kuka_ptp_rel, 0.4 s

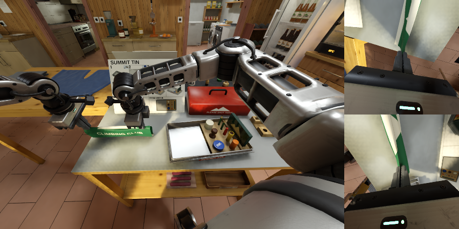R joints 96 19 -104 97 -97 80 11, 460 -50 104, 18 -7 -98, 90 -38 20, 2. L joints 108 30 -123 84 -77 59 -64, 545 159 111, 18 -7 -98, -90 38 -20, 2. Torso joints 389. Base. Head -24 43. Camera 116 -34 467, 67 -30 -68, -41 -91 0

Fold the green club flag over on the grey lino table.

R: PTP_REL {A1 -3.57, A2 -7.72, A3 -8.19, A4 10.29, A5 -18.62, A6 2.98, A7 22.78}
R: GRIP(0.0)
L: PTP_REL {A1 -6.92, A2 15.06, A3 -0.98, A4 21.67, A5 -34.94, A6 -12.62, A7 23.55}
L: GRIP(0.0)
SET_torso({t1 1.4})
